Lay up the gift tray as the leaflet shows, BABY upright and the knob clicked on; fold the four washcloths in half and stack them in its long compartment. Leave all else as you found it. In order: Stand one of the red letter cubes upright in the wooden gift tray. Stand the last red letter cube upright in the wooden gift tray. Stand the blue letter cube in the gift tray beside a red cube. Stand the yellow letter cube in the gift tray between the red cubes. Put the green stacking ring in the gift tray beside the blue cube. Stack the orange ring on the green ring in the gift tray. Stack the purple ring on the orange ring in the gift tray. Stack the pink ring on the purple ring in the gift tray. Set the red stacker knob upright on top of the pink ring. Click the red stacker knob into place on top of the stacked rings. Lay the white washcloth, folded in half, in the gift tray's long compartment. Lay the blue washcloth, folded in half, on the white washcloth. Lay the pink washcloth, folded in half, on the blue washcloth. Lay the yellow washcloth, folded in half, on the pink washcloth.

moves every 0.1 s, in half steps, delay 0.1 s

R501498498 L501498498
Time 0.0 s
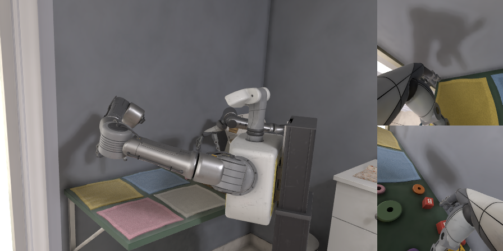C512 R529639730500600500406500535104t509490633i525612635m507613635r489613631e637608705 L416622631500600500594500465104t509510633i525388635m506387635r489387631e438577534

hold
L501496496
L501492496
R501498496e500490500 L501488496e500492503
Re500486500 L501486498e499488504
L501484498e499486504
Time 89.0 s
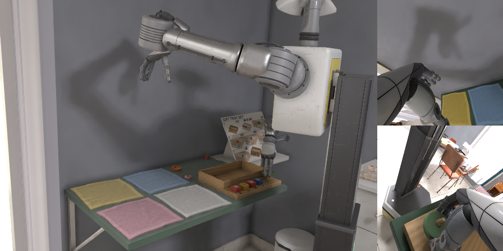C512 R603650676500600500466500406059t512512634i526587635m507587635r489547560e671541690 L462534638500600500587500451104t509510633i525388635m506387635r489387631e469489538

R500508498t500522497
R500508498t500522497
R500510498t500522497
R500510498t500522497
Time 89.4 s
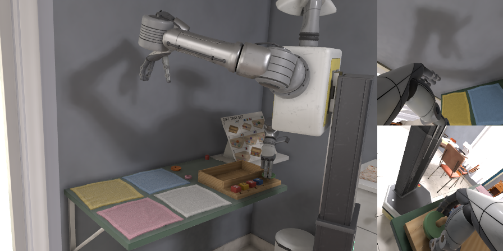C512 R603652676500600500466500406059t512512634i526587635m507587635r489547560e671543689 L462534638500600500587500451104t509510633i525388635m506387635r489387631e469489538

R500510498t500522497
R500510498t500522497
R502508496t500522497
R502506496t500522497
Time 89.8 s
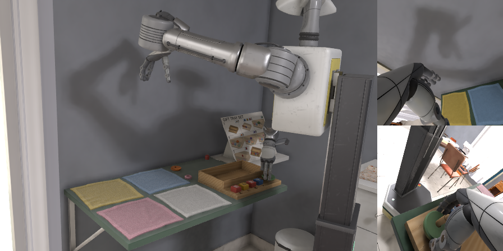C512 R603655676500600500466500406059t512512634i526587635m507587635r489547560e671545689 L462534638500600500587500451104t509510633i525388635m506387635r489387631e469489538

R502504496t500522497
Rt500522497
R500498498t499522497
Rt499522497
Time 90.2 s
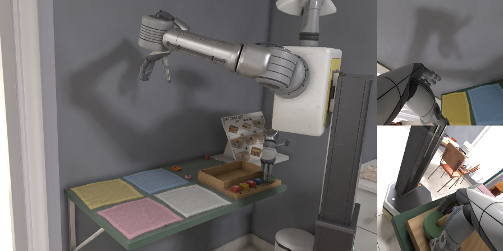C512 R603656676500600500466500406059t512512634i526587635m507587635r489547560e671546688 L462534638500600500587500451104t509510633i525388635m506387635r489387631e469489538

R500498498t499522497
Rt499516498i499491499m500492499
Rt500505500i500497500m500497500
Rt500499500i500501500m500501500
hold
Ri500501500m500501500
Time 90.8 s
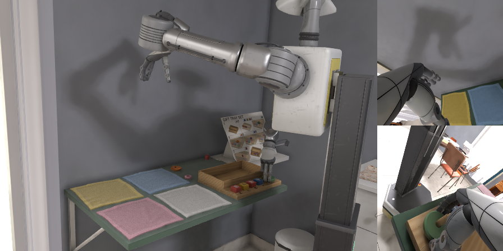C512 R603656676500600500466500406061t512510634i526587636m507587635r489547560e671546688 L462534638500600500587500451104t509510633i525388635m506387635r489387631e469489538

Rt500499500i500501500m500501500
Rt500498500i500503500m500503500
Rt499496500i500506500m500506500r500498503
Rt500497500r500497507
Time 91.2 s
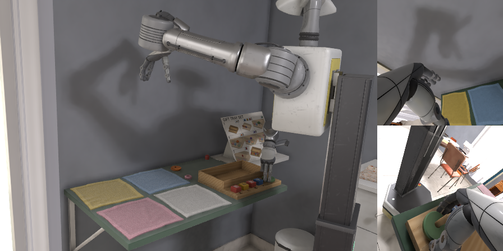C512 R603656676500600500466500406064t512509634i526589636m507589635r489547560e671546688 L462534638500600500587500451104t509510633i525388635m506387635r489387631e469489538

Rt500499500i499503500r500497507
Rt500501500r500498507
hold
Rr500500503
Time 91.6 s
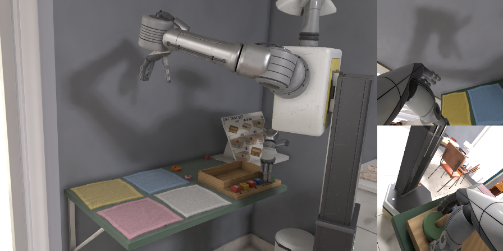C512 R603656676500600500466500406072t511506634i526594636m507594635r489543568e671546688 L462534638500600500587500451104t509510633i525388635m506387635r489387631e469489538

hold
Rr500500501
R500496498r500500501
R500484498
R500470498
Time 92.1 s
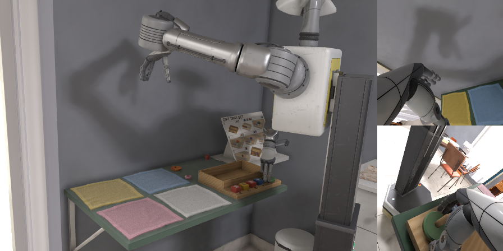C512 R603656676500600500466500406071t511507634i525594636m507594635r489543571e671546688 L462534638500600500587500451104t509510633i525388635m506387635r489387631e469489538

R500454496
R500438498
R500420498
R498412498
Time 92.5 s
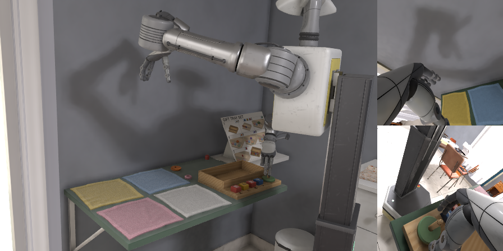C512 R603647676500600501466501406071t511507634i525594636m507595635r489543571e672538690 L462534638500600500587500451104t509510633i525388635m506387635r489387631e469489538

R475422505500508500500
R448440517498518500500
R423464526498526500500
R412480529500528500500
